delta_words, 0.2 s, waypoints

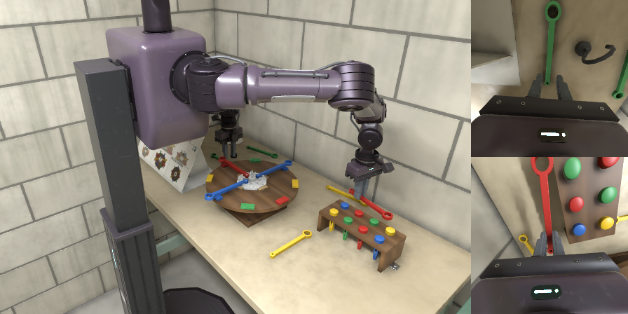R 395 638 926, 1 100 0, -89 1 -45, 11. L -33 687 1298, 0 100 0, 80 0 60, 28. Base. Camera 743, 0 47 88, 100 1 0

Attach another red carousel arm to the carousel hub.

R left 48 up 36 away 5 ccw 2 tipleft 1 close 11 L right 0 B500500500
